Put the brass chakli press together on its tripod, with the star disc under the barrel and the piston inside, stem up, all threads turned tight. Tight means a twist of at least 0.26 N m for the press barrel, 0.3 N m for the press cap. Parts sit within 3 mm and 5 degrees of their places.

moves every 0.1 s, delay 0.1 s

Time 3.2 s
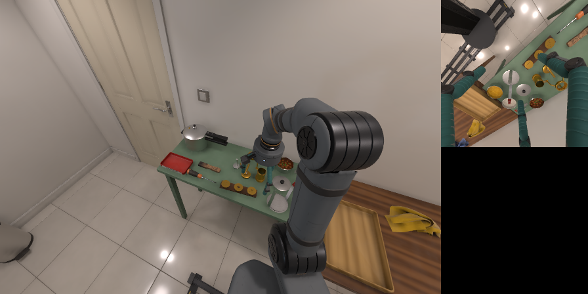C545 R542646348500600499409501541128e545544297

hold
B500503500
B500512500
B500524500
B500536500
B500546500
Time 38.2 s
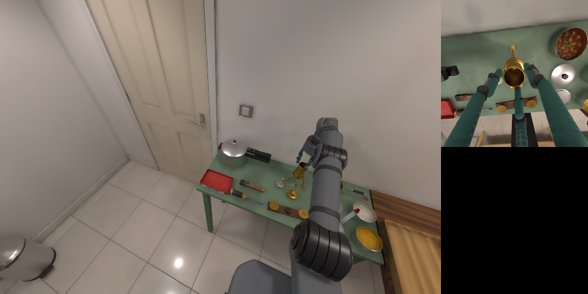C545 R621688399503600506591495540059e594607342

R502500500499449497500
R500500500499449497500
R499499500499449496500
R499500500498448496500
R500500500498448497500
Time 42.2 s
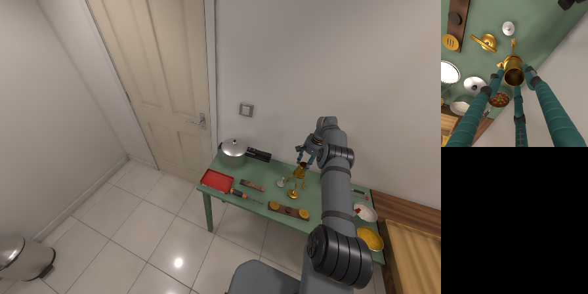C545 R621687399504600505435499576050e596605341

R501501500503552505500
R501501500503551505500
R500500500503552505500
R501500500503552505500
R500500500503552505500e502498499
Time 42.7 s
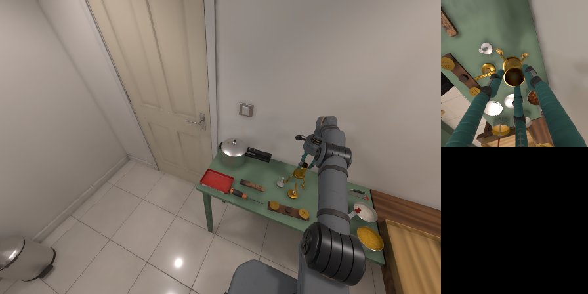C545 R621687399504600505516494599050e594605342

R501500500503552504500
R500500500503552504500
R500500500503552504500
R500500500503552504500
R500500500503551504500
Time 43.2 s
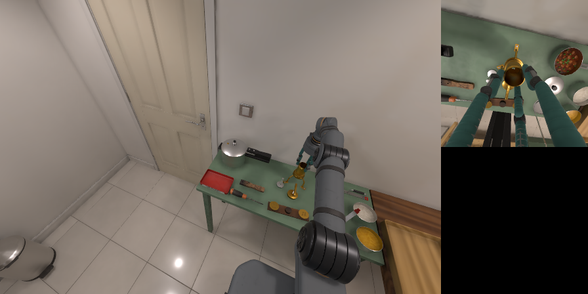C545 R621688399504600505594495533050e593607342

R500500500503552504500
R500500500503552504500
R500500500503547504500
R500500500503528503500
hold
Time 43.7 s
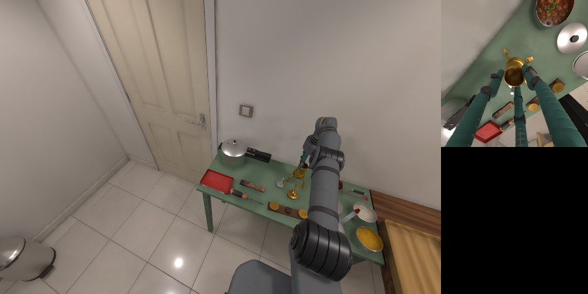C545 R621688399504600505584499446050e591610343

hold
R500500500500500501510
R500500500500500501509
hold
hold
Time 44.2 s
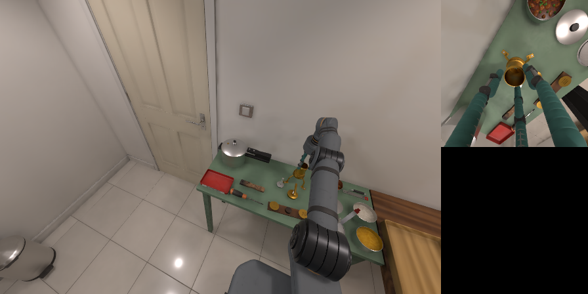C545 R621689399503600506583501444059e592610343

hold
R500500500500486499500
R501500500499465498500
R500500500498453497500
R501501500498449496500e501494499
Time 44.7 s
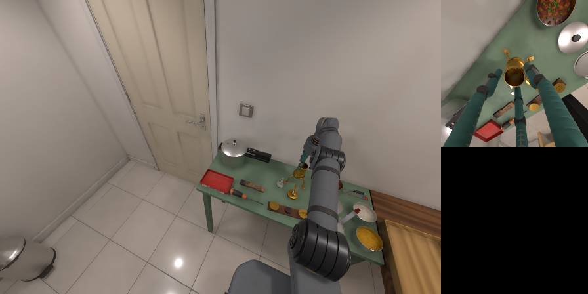C545 R622688399503600506597499474059e594609343

R500500501499448496500
R499499501499449497500
R499500500498449497500
R501500499498449497500
R501500500499448497500
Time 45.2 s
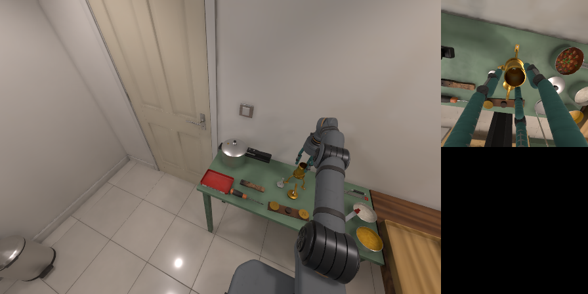C545 R621689399503600506576494565059e595606342

R500500500499449497500
R499500500499449496500
R500500500498448496500
R500500500498449497500
R500500500498449497500
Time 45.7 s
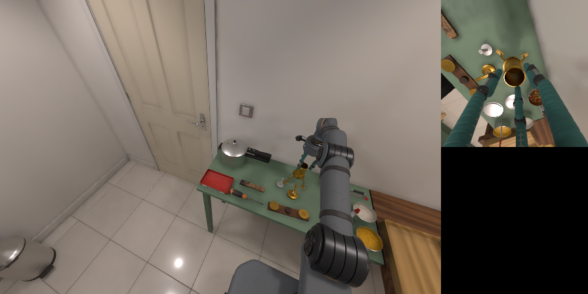C545 R621689399503600506488495599059e596606342

R500500500499449497500
R500500500499449497500
R500500499498449496500
R500500500498449496500
R500500500498449497500
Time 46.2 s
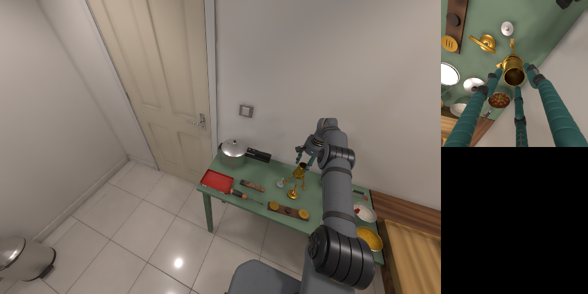C545 R621689399503600506412500547059e597606341

R500500499498448497500
R500500499498448496500
R500500500499449496500
R500500500498449497500
R500500500498449497500
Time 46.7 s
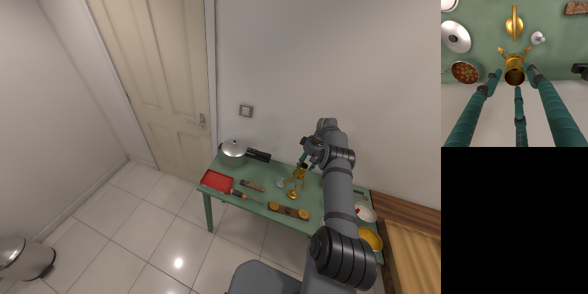C545 R621689399503600506412506454059e597606341

R499501500499462497500
R500500499499483498500
hold
R500500500500500500480
hold
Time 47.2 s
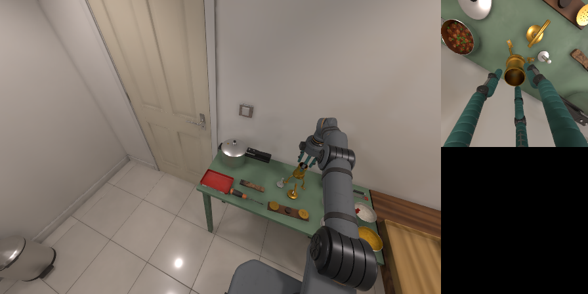C545 R622689399503600506440507420059e597606341

hold
hold
hold
hold
R500500500500501500490
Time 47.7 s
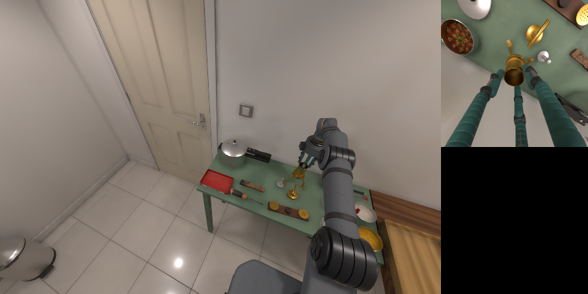C545 R621689399503600506440507420050e597606341

R500500500501515501500
R500500500501537503500e501504499
R500500500502550504500
R500500500503555505500
R501500500504556506500
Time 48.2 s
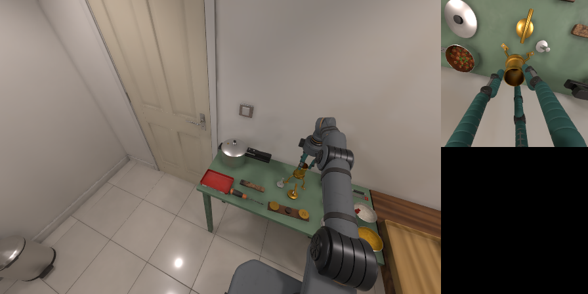C545 R621689399505600504407506464050e596607341

R500500500504555506500
R500500500504555505500
R500500500503556504500
R500500500503556504500
R500500500503555504500
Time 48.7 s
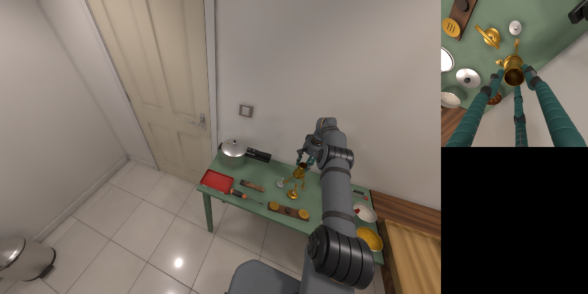C545 R621689399504600505422500562050e596606341

R501500500503555504500
R501500500503555505500
R501500500503556505500
R501500500503555505500
R501500500504555505500
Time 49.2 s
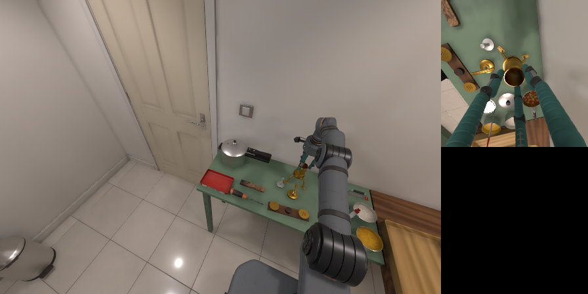C545 R621689399504600505513495599050e594606342

R500500500504555505500
R500500500503546504500
R500500501502531503500
R500500501501521502500
R500500501502519502500e501498500
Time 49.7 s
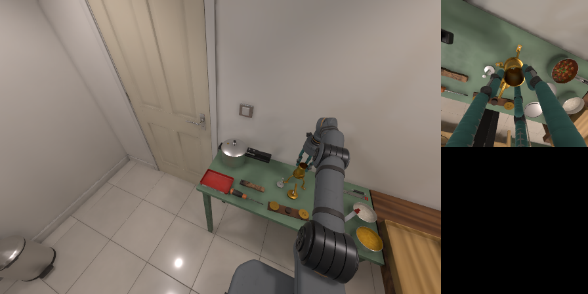C545 R621689399504600505580494560050e594607342

R500500501502519502500
R500500501502518502500
R500500501502515502500
R500500499500498500500
hold
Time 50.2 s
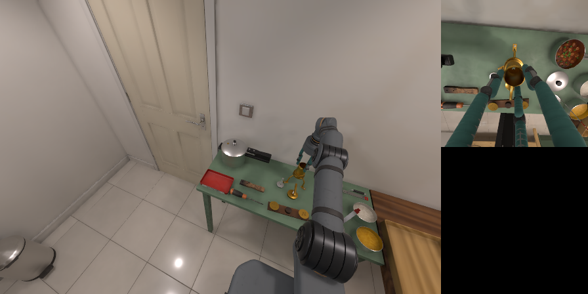C545 R621689399504600505593494537050e593607342

hold
hold
hold
R500500500500501500500
R500500500500503500500
R500500500500504500500
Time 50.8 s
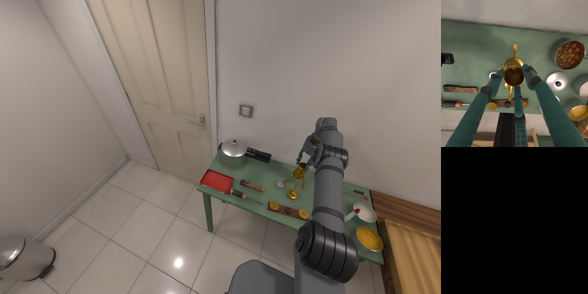C545 R621689399504600505591495540050e593608343

hold
hold
R500500499500503500514
hold
hold
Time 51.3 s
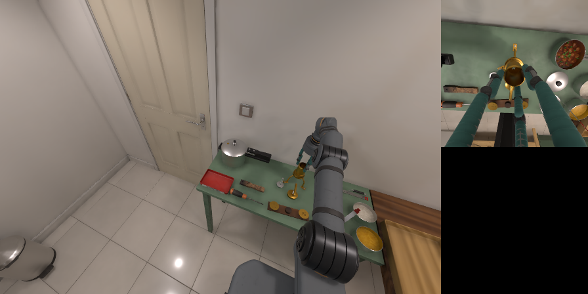C545 R621689399504600505592495539052e593607342

hold
hold
R500500501
R499498501
R497487499500497500500
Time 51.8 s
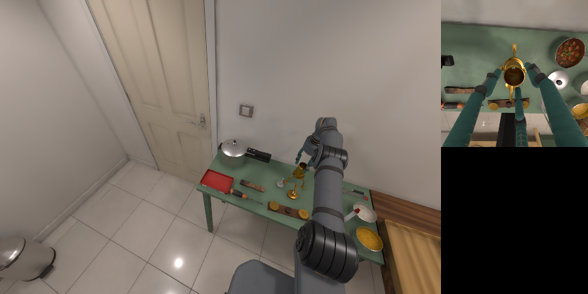C545 R621688399504600505593495537064e593607343

R493478498500490500493
R481484494499475499500
R471496490497461498482
R468505490496454498500
R473510491497453499489
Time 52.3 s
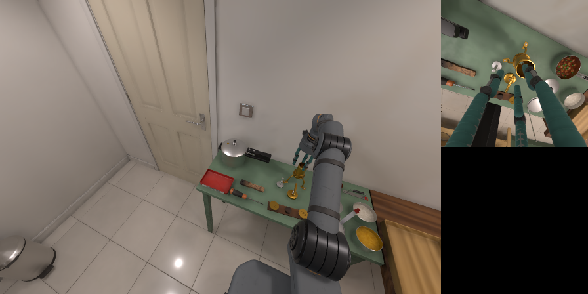C545 R611683396504600504561495579045e586591342

R477514492497453500500
R479516492497453500500
R480520493497453500500
R481522494498455500500
R486523496498461500500
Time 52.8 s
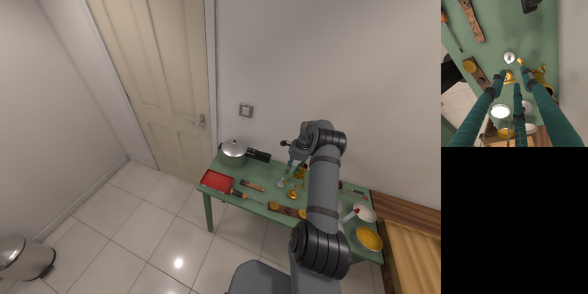C545 R599693392501600501477499597040e581589343

R492522497499469500500
R496518498499479501500
R498513499500487501500
R499507500500493500500
R499504499500497500500
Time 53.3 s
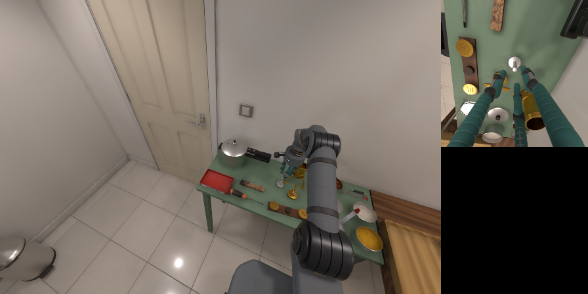C545 R596701391501600500444501583040e581594344

hold
hold
hold
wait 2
R499504501500500500497
R499508502500501501492
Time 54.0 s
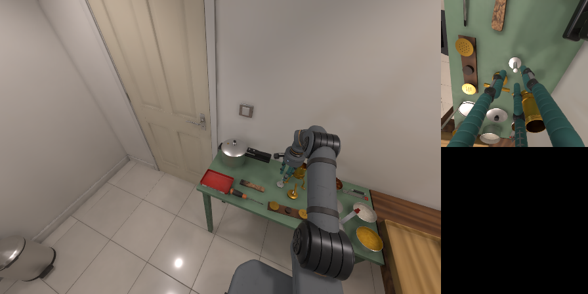C545 R596702391501600500443500582040e581595345

R498513502500502501500
R499515502500502500494
R498513501
R499510501
R500507501
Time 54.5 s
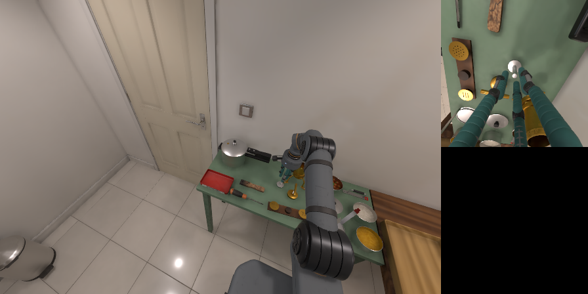C545 R595709391500600500445500583029e581600346

R500504500
R500502500
hold
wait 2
R501500500500500500472
hold
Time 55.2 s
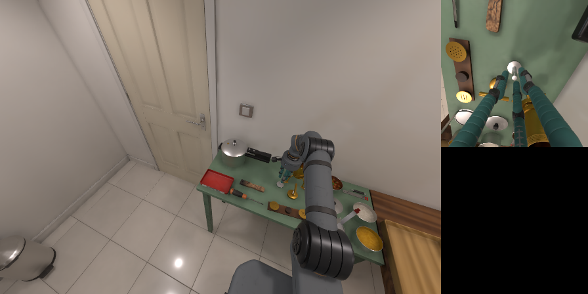C545 R595710392500600500445500583029e581602346

hold
hold
hold
hold
hold
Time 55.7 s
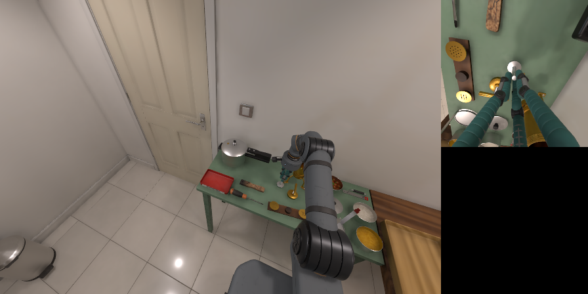C545 R595710391500600500445500583012e581602346

hold
R500492500500498500500
R500479500500496500500
R501464500501486500500
R503452500501472500500
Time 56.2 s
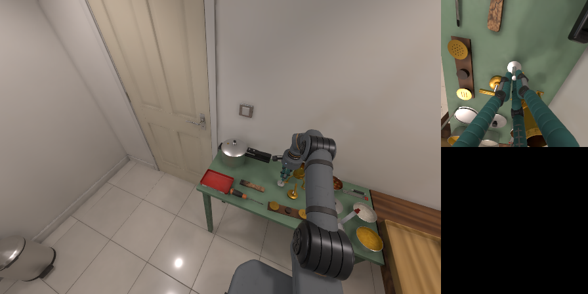C545 R595706391500600500442500582012e581598345

R506447501501462499500
R509449502500457498500
R512454502500455498500
R516457504501455498500
R524460505501455497500
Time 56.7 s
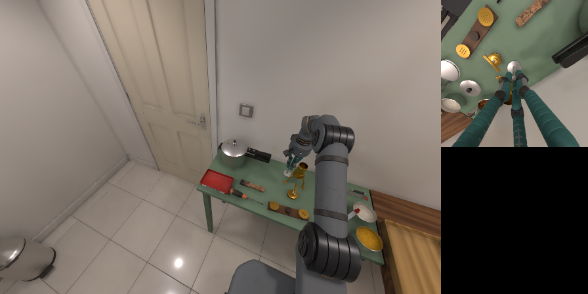C545 R600678393501600504402501519012e584580338

R532464507501455496500
R536474509500460497500
R535489509500469498500
R529501508500479498500
R519507505501488498500
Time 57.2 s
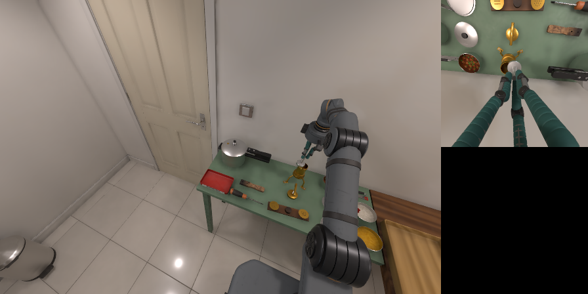C545 R617665397502600506413505451012e594590338

R508507503501494499500
R503504501500497499500
R501502501
R500501501500499500500
hold
